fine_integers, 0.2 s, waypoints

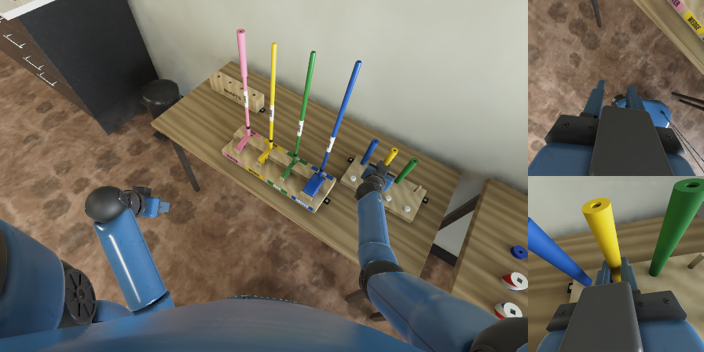R 681 -374 62, 78 -45 -42, -50 -86 0, 19. L 378 350 188, 41 0 -91, 0 -100 0, 40. Base. Camera 98 8 872, 52 6 -85, 11 -99 0
68150,-37386,6211,23536,-6334,14994,1916,37830,34955,18837,-30712,-23,-6566,4009,0,0,0

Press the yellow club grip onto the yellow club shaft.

68150,-37386,9211,23519,-6337,15014,78,37880,34955,18853,-30712,-23,-6569,4009,-18,-5,3
